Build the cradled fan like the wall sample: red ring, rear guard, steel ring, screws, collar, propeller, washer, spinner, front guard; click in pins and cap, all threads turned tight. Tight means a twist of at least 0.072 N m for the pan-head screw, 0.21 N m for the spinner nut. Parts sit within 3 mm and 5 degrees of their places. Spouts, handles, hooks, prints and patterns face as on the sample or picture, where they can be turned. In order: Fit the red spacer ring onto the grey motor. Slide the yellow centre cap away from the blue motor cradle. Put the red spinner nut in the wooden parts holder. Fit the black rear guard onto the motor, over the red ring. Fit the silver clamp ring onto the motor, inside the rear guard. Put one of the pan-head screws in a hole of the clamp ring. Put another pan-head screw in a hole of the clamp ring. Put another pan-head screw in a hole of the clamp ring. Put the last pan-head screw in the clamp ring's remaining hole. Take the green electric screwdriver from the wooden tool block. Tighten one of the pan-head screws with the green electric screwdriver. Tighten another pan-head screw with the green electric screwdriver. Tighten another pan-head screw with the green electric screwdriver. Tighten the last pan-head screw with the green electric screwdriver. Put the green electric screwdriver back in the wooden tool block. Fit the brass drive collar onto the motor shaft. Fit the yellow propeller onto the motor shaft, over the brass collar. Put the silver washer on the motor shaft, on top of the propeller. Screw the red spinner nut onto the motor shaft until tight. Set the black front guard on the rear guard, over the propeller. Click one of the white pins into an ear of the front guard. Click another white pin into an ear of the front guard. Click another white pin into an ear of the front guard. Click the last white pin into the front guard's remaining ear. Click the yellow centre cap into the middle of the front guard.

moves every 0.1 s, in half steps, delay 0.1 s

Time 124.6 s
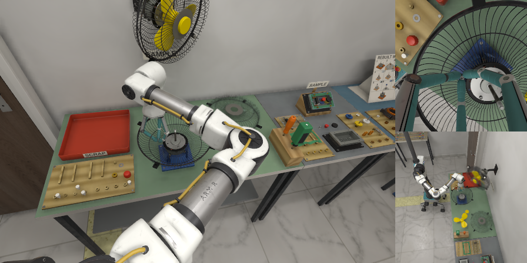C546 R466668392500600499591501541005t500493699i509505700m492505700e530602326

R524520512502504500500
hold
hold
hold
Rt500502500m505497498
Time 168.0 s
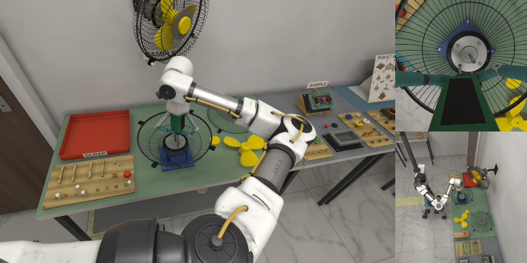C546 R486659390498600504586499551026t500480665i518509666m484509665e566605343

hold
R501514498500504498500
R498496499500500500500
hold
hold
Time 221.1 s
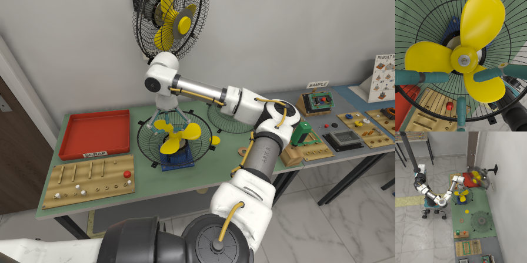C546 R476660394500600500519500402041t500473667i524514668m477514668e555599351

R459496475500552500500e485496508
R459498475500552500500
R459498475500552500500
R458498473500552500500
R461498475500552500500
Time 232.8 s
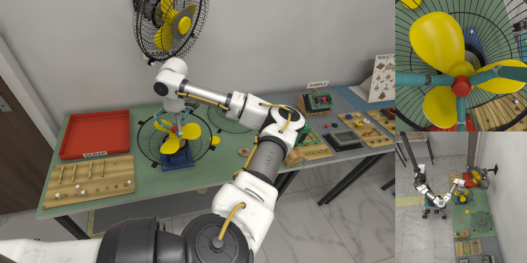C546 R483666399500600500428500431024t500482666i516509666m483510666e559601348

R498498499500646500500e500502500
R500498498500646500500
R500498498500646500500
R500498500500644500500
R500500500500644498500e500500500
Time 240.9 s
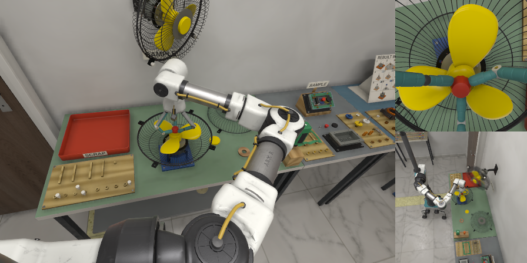C546 R483667399500600500416500554024t500482665i515510666m483510666e559602348

R500496498500654498500
R500496498500654498500
R500496498500654500500e500502500
R500496498500654500500
R500496498500654500500
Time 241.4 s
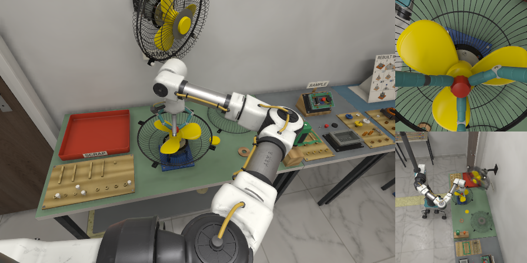C546 R483667399500600500494500600024t500482665i515509666m484510666e559603348

R500496498500654500500
R500496498500654500500e500500500
R500496498500652500500t500517491m524488485
R500496498500652500500
R499496496500646502500
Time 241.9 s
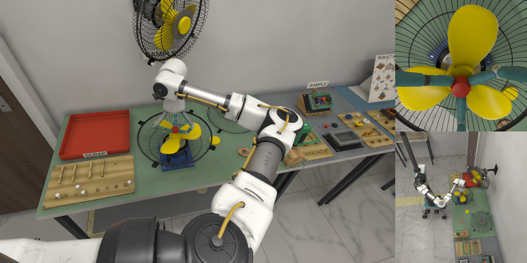C546 R483667399501600500588500547024t500482665i515509666m484510666e559603348

R499496496500608502500
hold
R500496498500526500500t500512494i483490490m520491489
Rt500510495i486491492m517493490
Rt500511495
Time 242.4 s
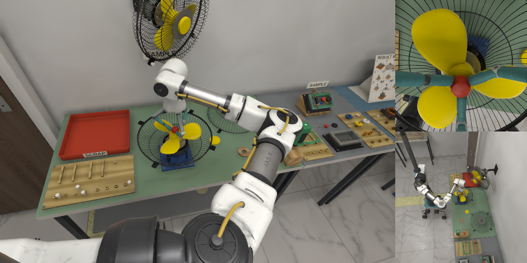C546 R483667399500600500600500492024t500482665i516509666m484510666e559604348

hold
Rt500509496i488493494m514494493
R498496499500496500500t500503499i496498498m505498498
R498496499500486500500t500499500i500500501m500500501
R500496498500446500500i501501500m499501500e502492500
R499496496500404502500t500499499i502501499m499501499
R499498496500372502500t500498499i502501499m498501499
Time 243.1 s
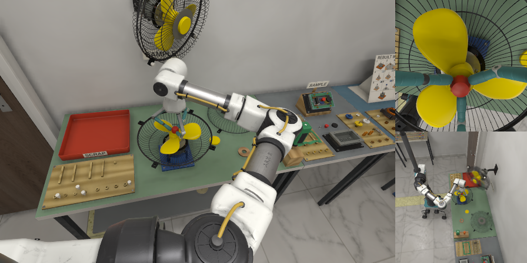C546 R483667399500600500600500495027t500480666i516509667m483511667e559604348

R497498497500356500500
R497498497500350500500
R498498499500348500500i502501500e500496500
R498498499500346500500t500500501i502501501m499500501
R500496498500346500500t500499502
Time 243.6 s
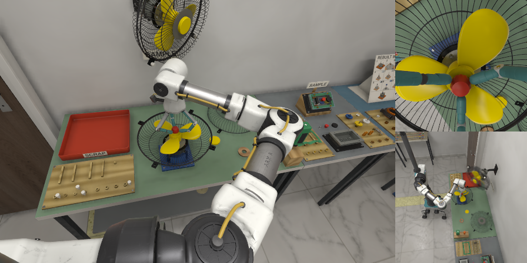C546 R483667399500600500560500580032t500478665i519511666m481512667e559603348

R499498496500346500500
R497498497500348500500e502496500
R497498497500348500500
R498496499500348500500
R498498499500346500500
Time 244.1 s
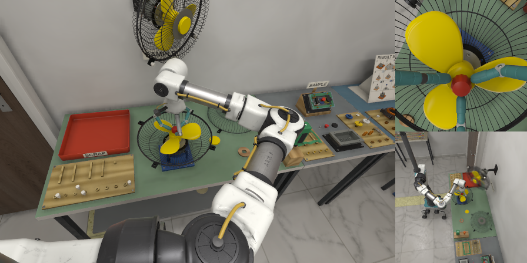C546 R483667399500600500461500592034t500477667i520512667m480512667e559602348

R500498498500346500500e500498500
R500498498500346500500
R497498497500348500500
R497496497500348500500e502492500
R497498497502348500500
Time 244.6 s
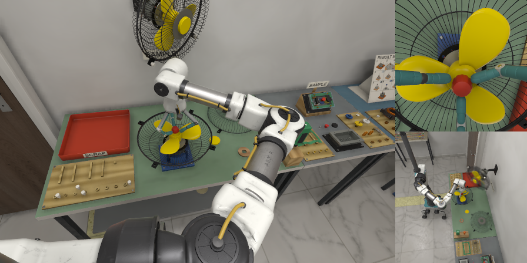C546 R483667399500600500403500523034t500477667i520512667m480512667e559602348

R498496499502346500500
R500496498500346500500
R500498498500346500500
R498498499500346500500e500496500
R497498497500346500500
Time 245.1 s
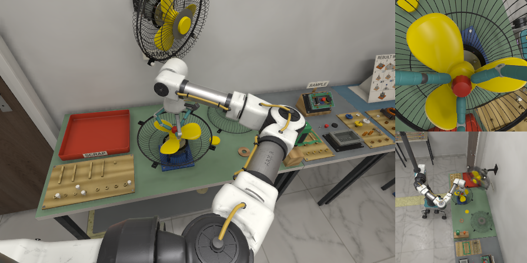C546 R483667399500600500431500428034t500477667i520512667m480512667e559602348

R498496499500348500500
R499498496500348500500
R500498498500348500500e505498497
R500498498500346500500
R498496499500354500500
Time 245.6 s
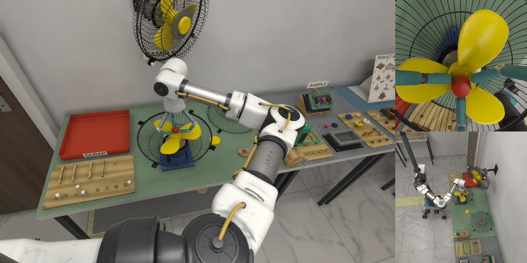C546 R483667399500600499537500407034t500477667i520512667m480512667e559601348

R497498497500392500500
hold
hold
hold
hold
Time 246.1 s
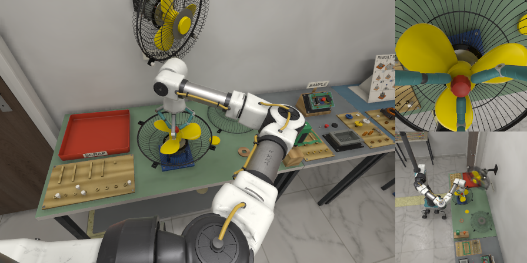C546 R483667399500600499587500450034t500477667i520512667m480512667e559601348

hold
R498498499500504500500t500503500i498499500m502499500
R500498498500514500500t500505500i496498500m504497500
R498498499500552500500t500505500m504497500
R500498498502596500500t500501500i500500501m501500500e505500497
R500498498502630500500t500508495i492495495m509495494
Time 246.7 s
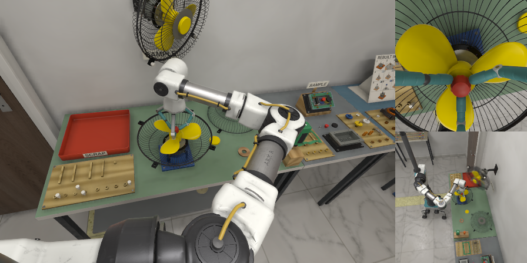C546 R483667399500600499583500444027t500480668i517510667m482510668e559601348

R500498498502644500500t500515490i483490489m517489488
R500498498500650500500t500519488i479488486m521486486e505500497
R500496498500652500500i479488487
R498494499500654500500i479487486m523487485
R498494499500654500500m523487486
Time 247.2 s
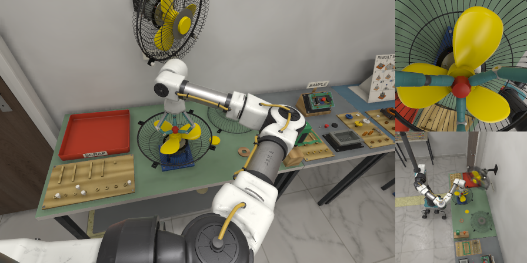C546 R483667399500600500505500400024t500483665i515510666m483510666e559601348

R498494499500654500500i480487487e500502500
R498494499502652500500
R498494499502652500500
R498494499500652500500t500516490i480487487m522488487e500500500
R498494499500654500500
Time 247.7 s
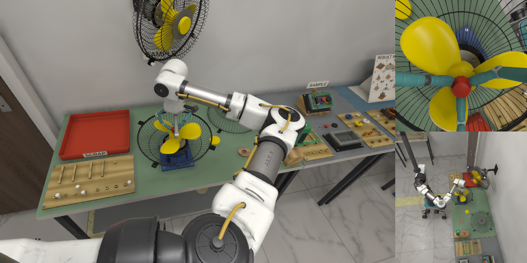C546 R483667399500600500422500437024t500483665i515510666m483510666e559602348

R498494499500654500500
R498496499500654498500e500500500
R500496498500654498500
R500496498500654498500
R500496498500654500500
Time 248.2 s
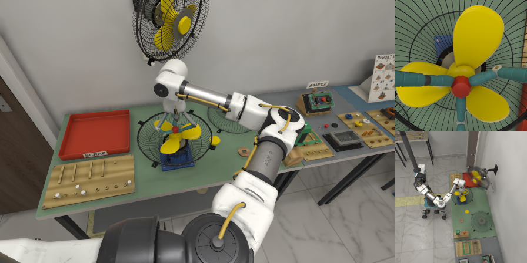C546 R483667399500600500411500545024t500482665i515510666m483510666e559602348

R500496498500652500500e500502500
R500496498500652500500
R500496498500654500500
R500496498500654500500
R500496498500654500500e500500500
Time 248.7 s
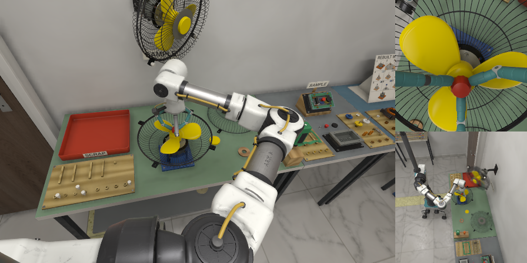C546 R483667399500600500493500600024t500482665i515510666m483510666e559603348

R500496498500652500500
R500496498500652500500
R500496498500654500500
R499496496500654500500e500500500
R499496496500646500500
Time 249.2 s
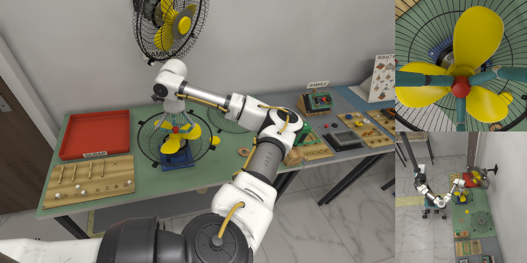C546 R483667399500600500583500556024t500482665i515510666m483509666e559604348

R497494497500606502500
R500494498500562502500
Rt500512494i485490490m518491490
Rt500510495i487491491m516492491
hold
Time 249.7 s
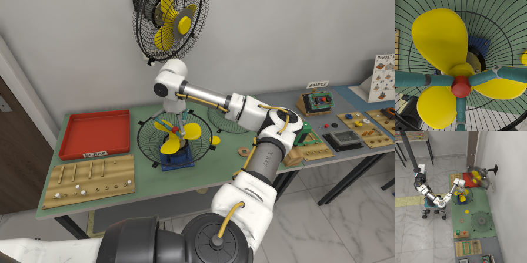C546 R483667399500600500600500493024t500482666i515510666m483510666e559604348

hold
R497496497500496500500t500508496i489493494m512494494
R497496497500486500500t500503499i496498498m504498498
R497496497500446500500t500499500i501500500m500501500
R500496498500404500500i501501500m499501500
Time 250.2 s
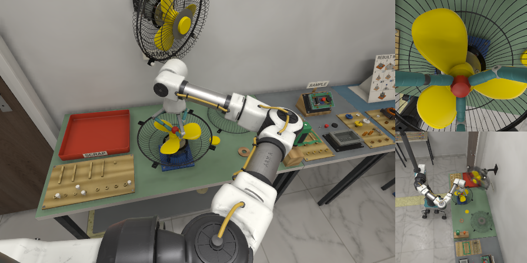C546 R483667399500600500600500495025t500481667i516510666m483509667e559604348

R500496498500372500500t500499499i502501500m499501500
R500496498500356500500t500498500i502501500m498501500e502496500
R497498497500350500500
R497498497500348500500t500499500
R497498497500348500500e500496500
